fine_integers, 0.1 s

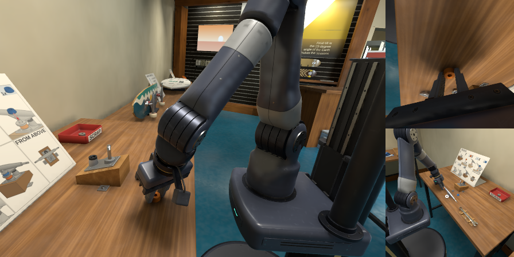R 396 137 16, 28 -32 -91, 75 66 0, 24. Base. Camera 319 515 323, -1 -95 -33, -100 -2 7
39588,13741,1582,11249,24916,-2552,2414,0,0,0

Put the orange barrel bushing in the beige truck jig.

39410,13931,2111,11249,24915,-2550,0,11,-19,2
